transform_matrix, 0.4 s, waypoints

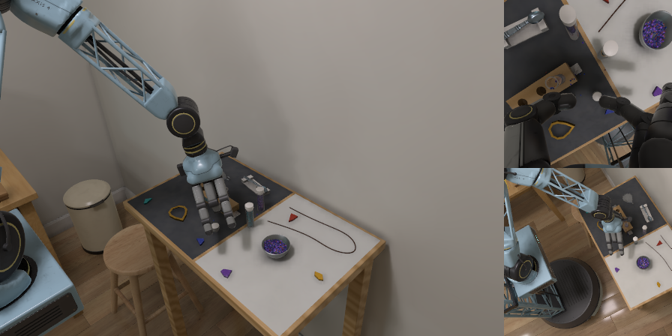R 599 -46 80, 15 -14 -98, -58 -81 3, 36, tips 0 -31 158, 30 125 157, 0 28 160, -30 125 157. Base. Camera 93 -757 766, 56 62 -55, 72 -70 -5
matrix: 0.800 -0.581 0.154 0.599 -0.563 -0.814 -0.145 -0.046 0.209 0.029 -0.977 0.080; gripper: 0.036; thumb: 0.000 -0.031 0.158; index: 0.030 0.125 0.157; middle: 0.000 0.028 0.160; ring: -0.030 0.125 0.157
base: 0.000 0.000 0.000

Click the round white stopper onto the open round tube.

matrix: 0.884 -0.423 0.200 0.568 -0.399 -0.905 -0.150 -0.057 0.244 0.053 -0.968 0.049; index: 0.030 0.124 0.157
